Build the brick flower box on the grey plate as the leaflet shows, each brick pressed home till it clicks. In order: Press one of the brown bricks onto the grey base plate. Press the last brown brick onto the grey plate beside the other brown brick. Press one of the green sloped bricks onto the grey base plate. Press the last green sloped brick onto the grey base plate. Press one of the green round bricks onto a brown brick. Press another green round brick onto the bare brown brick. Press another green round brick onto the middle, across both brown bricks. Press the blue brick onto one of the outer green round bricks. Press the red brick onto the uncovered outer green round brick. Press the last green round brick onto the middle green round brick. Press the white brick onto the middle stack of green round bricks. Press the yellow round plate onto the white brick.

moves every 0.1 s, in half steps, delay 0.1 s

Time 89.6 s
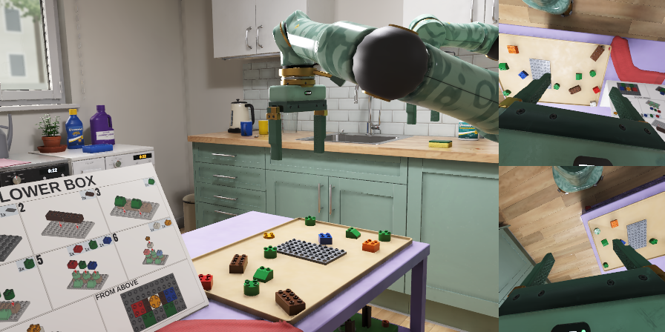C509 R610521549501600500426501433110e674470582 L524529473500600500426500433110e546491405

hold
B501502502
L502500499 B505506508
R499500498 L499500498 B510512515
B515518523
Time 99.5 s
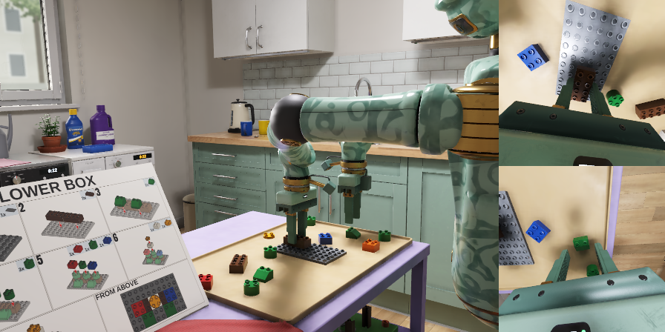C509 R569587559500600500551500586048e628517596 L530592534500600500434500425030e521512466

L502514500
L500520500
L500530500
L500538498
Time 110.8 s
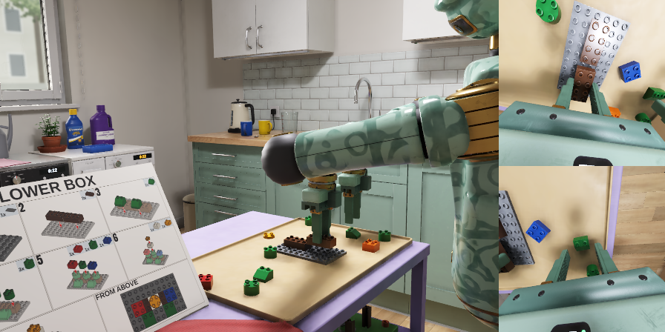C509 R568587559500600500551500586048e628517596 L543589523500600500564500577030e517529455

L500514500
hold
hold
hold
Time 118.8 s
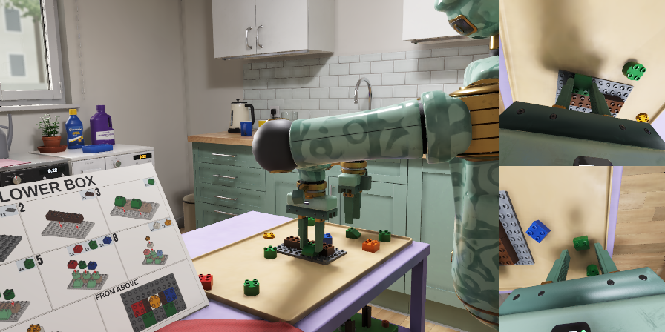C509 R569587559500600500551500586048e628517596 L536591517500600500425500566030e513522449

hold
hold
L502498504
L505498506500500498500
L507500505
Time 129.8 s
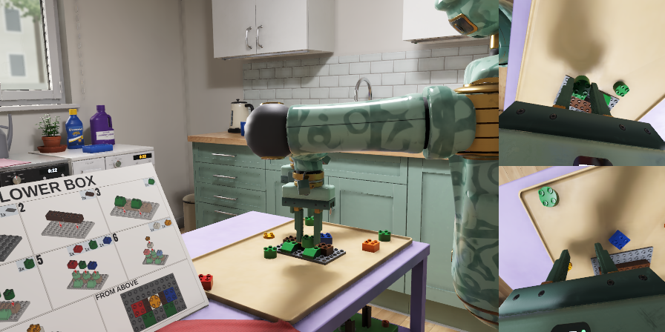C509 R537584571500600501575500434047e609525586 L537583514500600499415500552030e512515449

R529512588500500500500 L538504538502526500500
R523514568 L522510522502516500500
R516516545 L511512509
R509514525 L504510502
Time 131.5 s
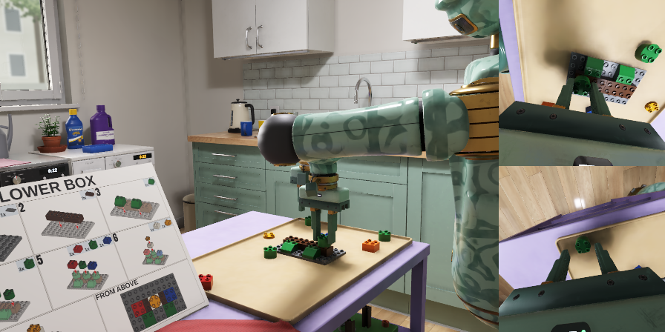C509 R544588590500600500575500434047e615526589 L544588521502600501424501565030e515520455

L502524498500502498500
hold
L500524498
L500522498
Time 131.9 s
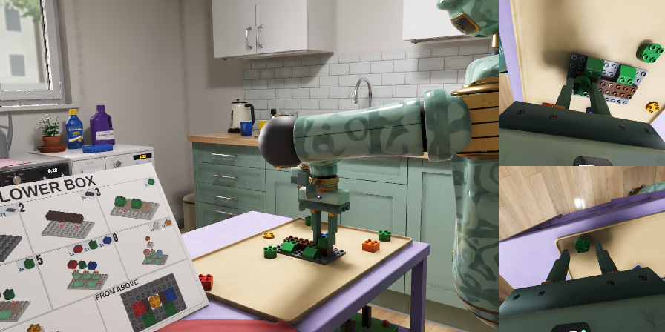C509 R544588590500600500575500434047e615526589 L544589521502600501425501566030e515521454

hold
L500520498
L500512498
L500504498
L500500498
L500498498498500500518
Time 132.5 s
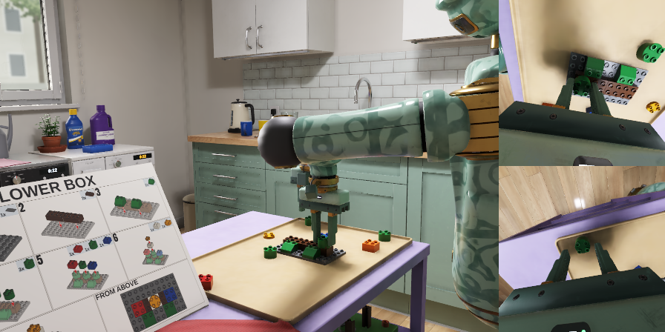C509 R544589590500600500575500434047e615526590 L544589521502600501425501566030e515520454

hold
hold
hold
L502496500
L500478500
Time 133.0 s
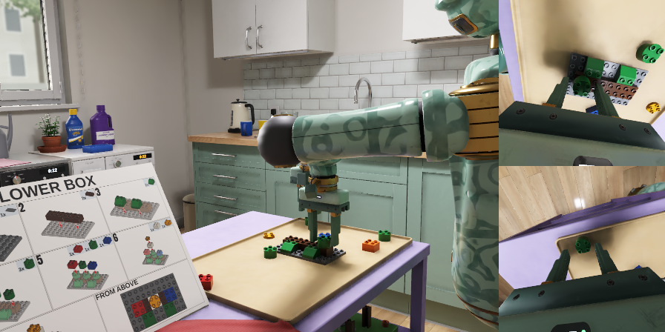C509 R544588590500600500575500434047e615526590 L544589521502600500425501566048e515520454

L492458501500504500500
L458454502500508500500
L420466504500512502500
L392492505500514502500
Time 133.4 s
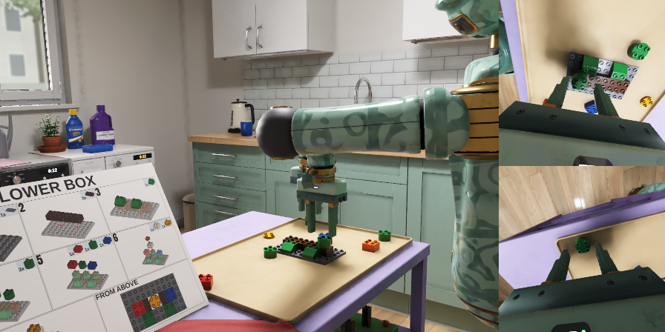C509 R544588590500600500575500434047e615526589 L539581522502600500427501569048e514516452

L382516504498514502500
L394528503498514502500
L414530503500514502500
L444526502500510502500
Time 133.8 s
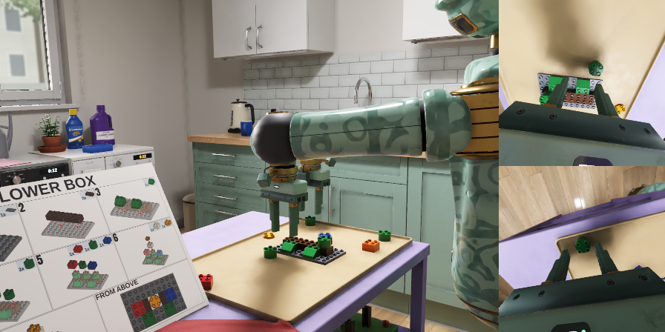C509 R544589590500600500575500434047e615526589 L516584523501600500435501576048e513521450

L468522501500508502500
L488514501
hold
hold
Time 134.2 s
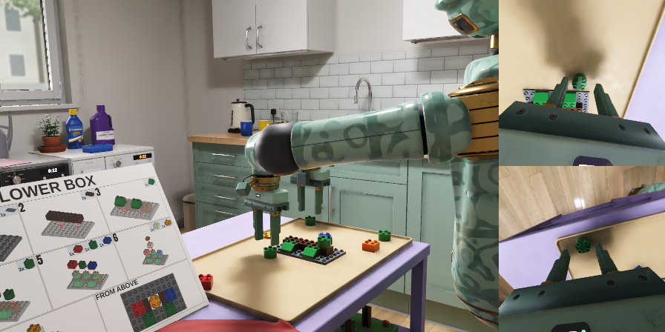C509 R544588590500600500575500434047e615526589 L510588523501600500439501579048e514523451

hold
L508500501500496502500
L512502503500494502500
L512506503500492500500
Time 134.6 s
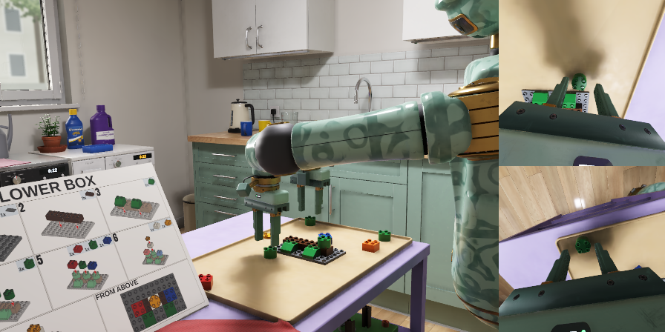C509 R544589590500600500575500434047e615526589 L511588523500600500437500578048e514523451

L508510501500492500500
L504518500
L502522498
L502522498
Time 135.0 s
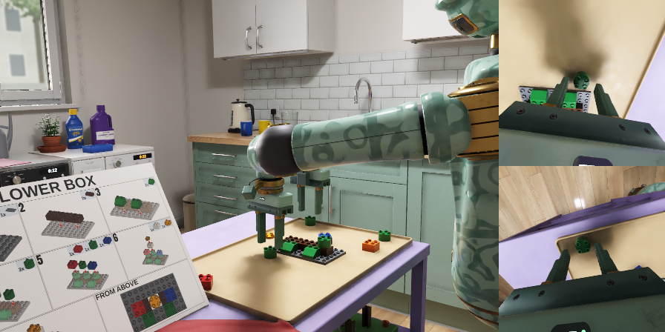C509 R544589590500600500575500434047e615526589 L512591524500600500434500575048e515525452

L502518500
L500512500
L500506500
hold
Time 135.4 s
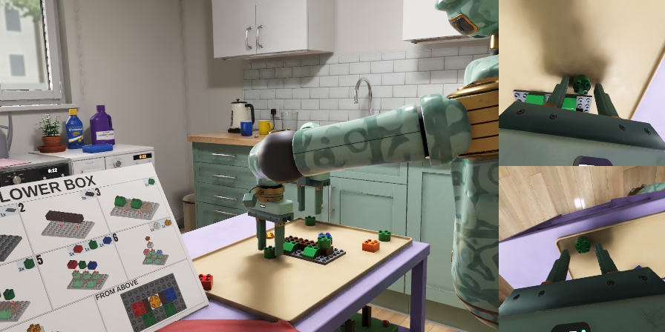C509 R544589590500600500575500434047e615526589 L512595524500600500434500575048e515527452

hold
L502500498500500500460
L502500498500500500460
L500500500500500500460
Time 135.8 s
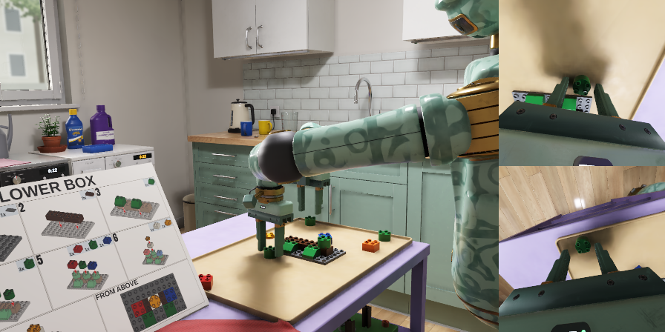C509 R544589590500600500575500434047e615526589 L512595524500600500434500575032e515527452

L500498500500500500490
L502494500500500500490
L502478500500498500490
L502458500500496500500
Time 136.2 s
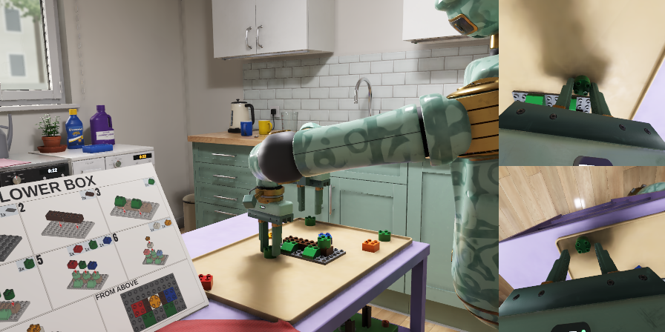C509 R544589590500600500575500434047e615526589 L512594524500600500434500575030e515526452

L507430505500494500500
L518414516500492500500
L542428540500490500500
L564462560500490500500
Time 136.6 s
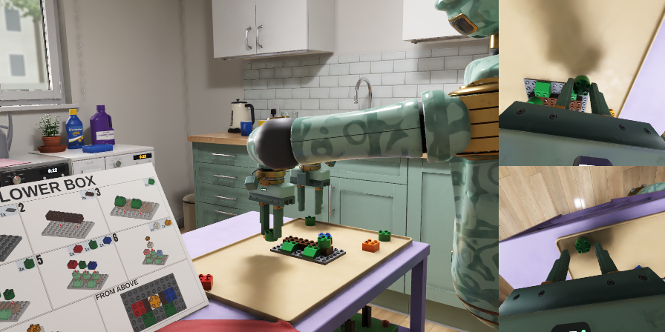C509 R544588590500600500575500434047e615526589 L515580526500600500430500572030e515517455

L562504558500490500500
L547530544500490500500
R500498498 L524538522502492500500
L511532507
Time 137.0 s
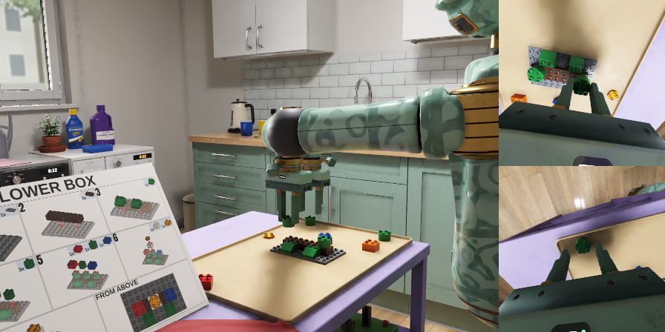C509 R544589590500600500575500434047e615526589 L526582537500600499426501567030e521519465

L502522500502498500500
L500516500
hold
hold
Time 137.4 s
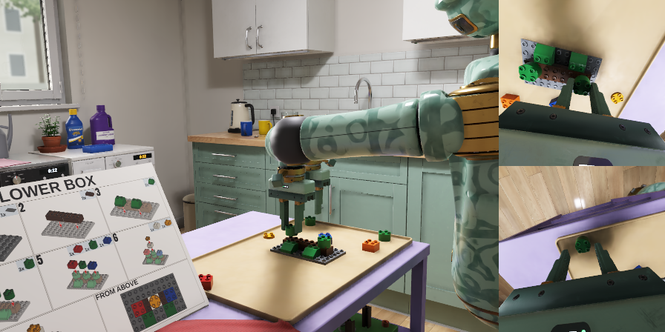C509 R544588590500600500575500434047e615526589 L526586537500600500424500565030e521521465

hold
L502502498500502500500
L502506500500504500500
L500508500
L500508500
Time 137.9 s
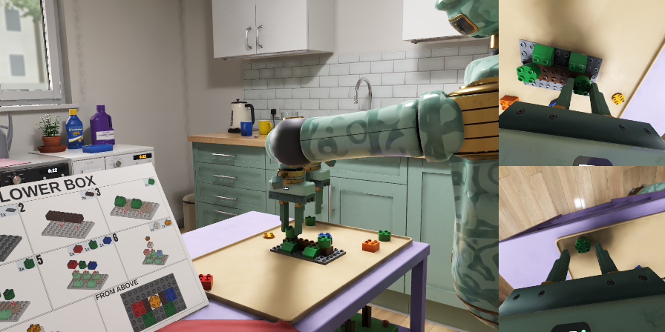C509 R544588590500600500575500434047e615526589 L526587537500600500426500567030e521522465

L502512498
L502516498
L502522498
L502524498
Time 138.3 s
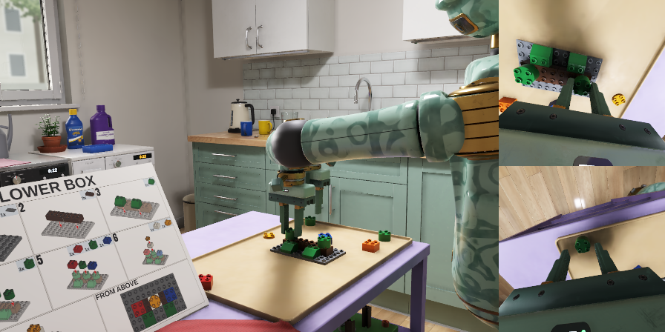C509 R544588590500600500575500434047e615526589 L526589537500600501425500567030e522523465

L502524498
hold
hold
R500514500500502500500 L502512498
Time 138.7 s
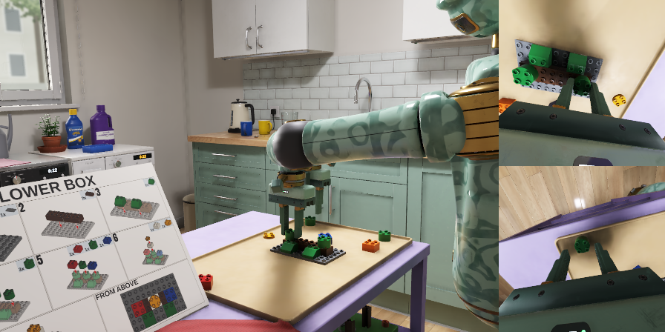C509 R544588590500600500575500434047e615526589 L526589537500600501426500567030e522523465

R502528500 L502504498
R502532500 L502500498
R502522500 L502498498
R502514498
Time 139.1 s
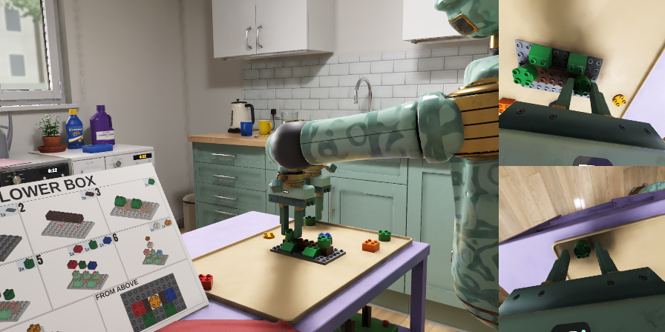C509 R544594590500600500575500433047e616529589 L526589537500600500426500567030e521523465

R500508498500500500460 L502498500500500498518
R500502500500500500460
R500500500500500500460
R502500500500500500490 L500498498
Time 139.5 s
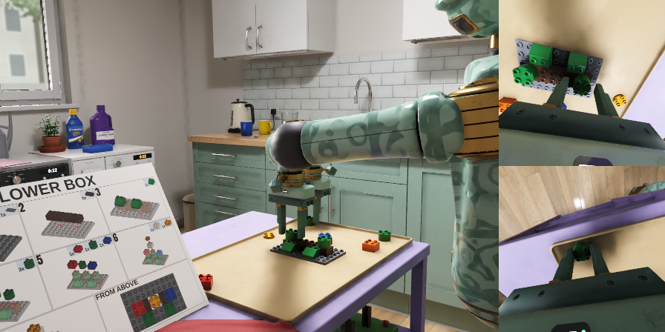C509 R544595590500600500575500433030e615530589 L526589537501600500426501567048e522523465

R500496498500500500490 L500496498
R499482490500494500490 L493484493500494500500
R498466478500484500500 L486470483500484502500
R493460448500464500500 L466468461500460502500
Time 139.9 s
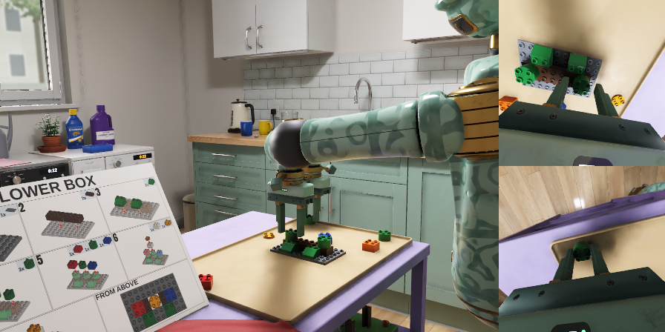C509 R544592588500600500578500437030e615528589 L525586536501600500422500563048e520521463

R489462415500442500500 L446474437500436500500
R483466385500426500500 L425484417502414500500e456466420
R479468371500418500500 L416488406502402500500
R481472365500414500500 L414490402500394500500
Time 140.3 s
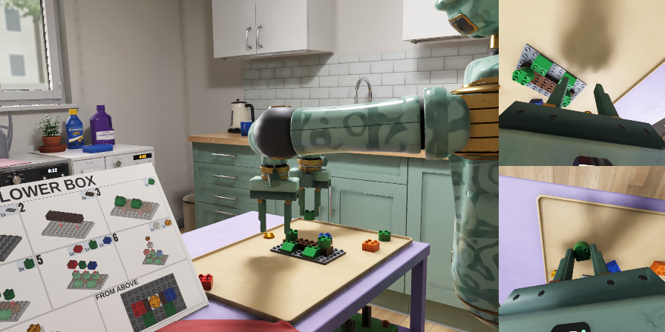C509 R540585567500600500598500481030e609523586 L511582520500600501401500511048e512514447

R481472365500414500500 L412490400500392500500
R481474371500414500500 L412492402500394500500
R482480379500416500500 L414494402500394500500
R486498401500420502500 L420504405498392500500
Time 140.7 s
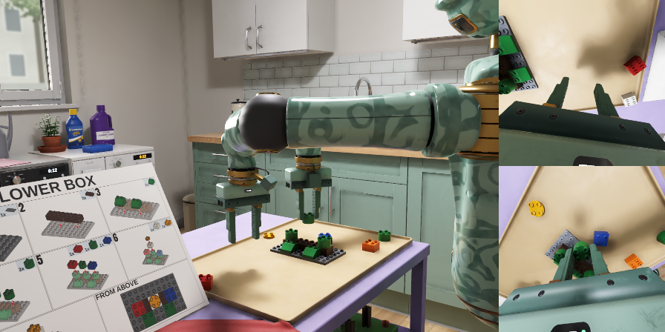C509 R536580540500600500591500542030e597519577 L492580500500600501421500439048e507510430

R491518427500428502500 L427512413500394500500
R496526460498448500500 L441524430500404500500
R498528484498468500500 L454528444500418500500e499498472
R500522498 L470526461498442500500
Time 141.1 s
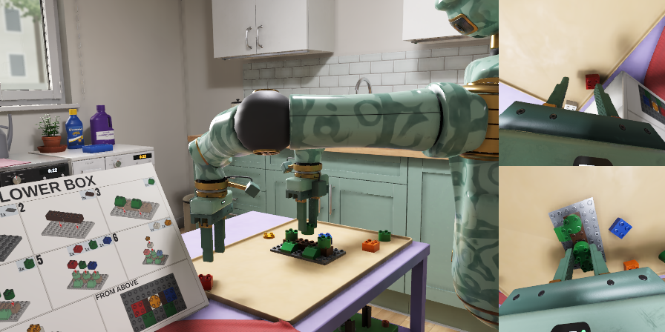C509 R534585530500600500567500574030e592520572 L479585485500600500479501402048e507509420

R500516500500496500500 L482516476498466502500
L493508489500486502500
hold
L500500500500500500500
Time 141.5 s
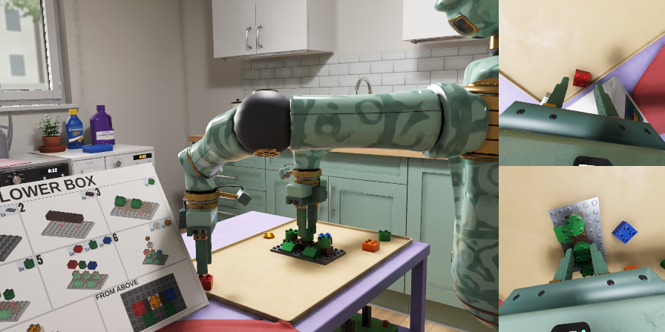C509 R534587530500600500566500575030e592521572 L476587482500600500495500400048e507510419

hold
hold
R502502498502500500500
R502506498
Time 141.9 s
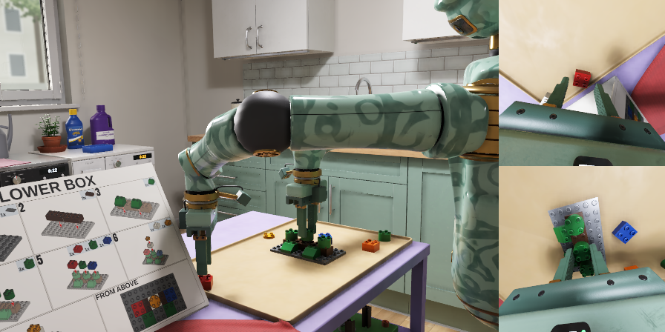C509 R534587530500600500566500575030e592521571 L476587482500600500495500400048e507510419

R502508498502500500500 L502498500
R502510500
R500512500
R500516500
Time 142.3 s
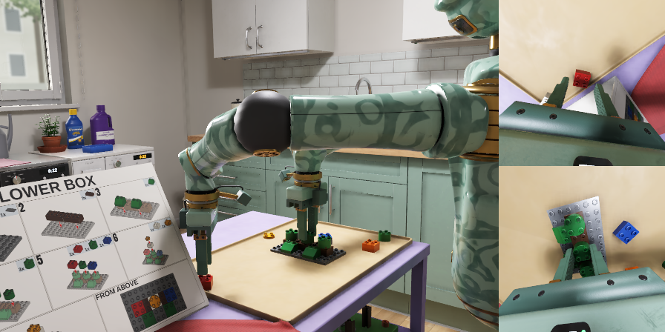C509 R534589530500600501566499575030e591522571 L476587482500600500494500400048e507510419

R500522500
R502522500
R502524500
hold
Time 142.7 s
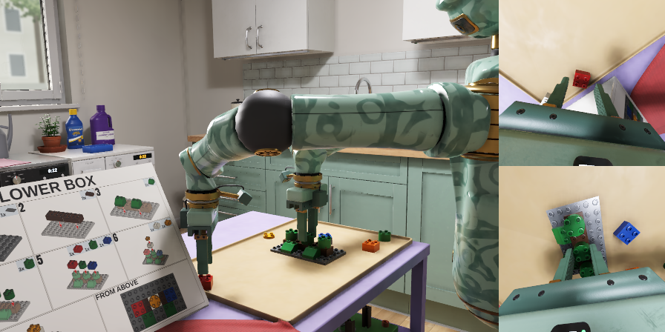C509 R534589530500600502566499575030e591522571 L476587482500600500494500400048e507510419

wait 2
R502512500
R502504500
R502500500
R500498500500500500518
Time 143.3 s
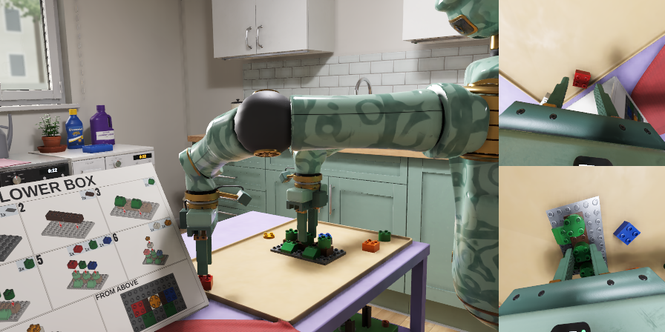C509 R534589530500600501566499575030e591522571 L476587482500600500494500400048e507510419

hold
hold
R502498500
R502494500500502500500
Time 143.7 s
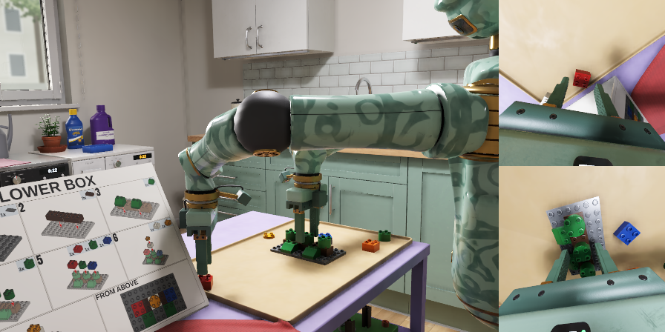C509 R534589530500600502566499575048e591522571 L476587482500600500494500400048e507510419

R502470500500514500500
R507448507498530500500
R532448539498552500500
R557466571498570500500
